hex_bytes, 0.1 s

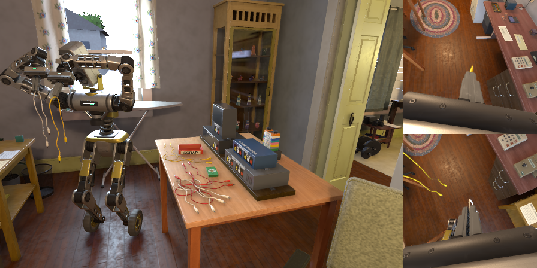R -901 195 1330, 4 88 -47, -100 1 -8, 3. L -697 192 1165, -2 71 -71, -100 1 4, 0. Base. Camera 1409, 1 31 95, 100 -2 0

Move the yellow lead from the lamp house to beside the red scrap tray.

800800800800800800F6F800800800800800800FFF81E80080E
